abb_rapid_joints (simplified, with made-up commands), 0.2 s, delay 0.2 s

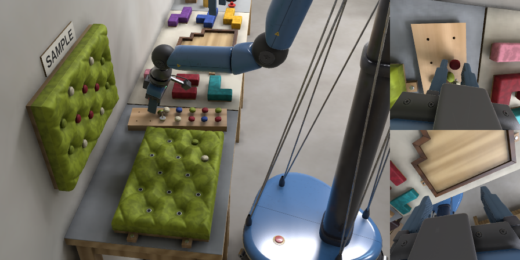R joints 6 14 100 0 -114 -6, 506 -259 219, 0 0 -100, 0 -100 0, 94. L joints 5 9 76 8 -67 1, 550 224 56, 31 -11 -95, 11 -98 15, 29. Torso joints 845. Base. Camera -65 1231 886, 33 -71 -63, -92 -40 -3
T_ROB_R: MoveAbsJ [5.8,13.9,100.3,0.0,-114.2,-5.8], v10, fine, tool0;
T_ROB_R: g_MoveTo 94.0;
T_ROB_L: MoveAbsJ [4.6,8.6,75.7,8.2,-67.1,1.0], v10, fine, tool0;
T_ROB_L: g_MoveTo 29.0;
Set_torso [845.0];
Set_base [0.0,0.0,0.0];

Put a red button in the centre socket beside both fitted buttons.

T_ROB_L: MoveAbsJ [4.2,9.8,72.1,8.0,-64.7,1.2], v80, fine, tool0;
Set_base [-0.1,-0.1,0.0];
